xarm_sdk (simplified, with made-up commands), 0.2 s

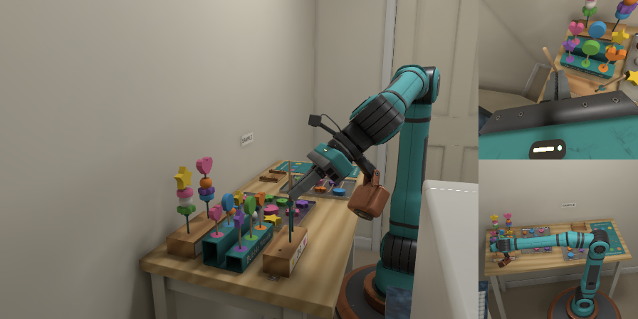R 411 546 179, 72 25 -65, 33 -94 0, 3. Camera 355 1214 413, 24 -94 -23, -97 -24 -4
arm.set_servo_cartesian([411.3, 545.7, 179.4, -179.9, -49.7, 19.0])
arm.set_gripper_position(23)

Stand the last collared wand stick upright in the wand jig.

arm.set_servo_cartesian([430.3, 544.6, 169.8, -179.8, -49.8, 18.9])
arm.set_gripper_position(3)
